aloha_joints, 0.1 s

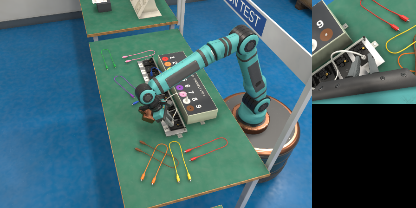R joints -17 21 89 19 100 32, 694 264 852, -55 18 -81, 31 95 0, 23. Base. Camera 925 1175 1962, -11 -68 -72, -99 17 0
[-0.288, 0.362, 1.551, 0.340, 1.745, 0.567, 0.21, 0.000, 0.000, 0.000]

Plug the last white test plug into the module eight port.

[-0.289, 0.363, 1.549, 0.340, 1.747, 0.568, 0.22, 0.000, 0.000, 0.000]
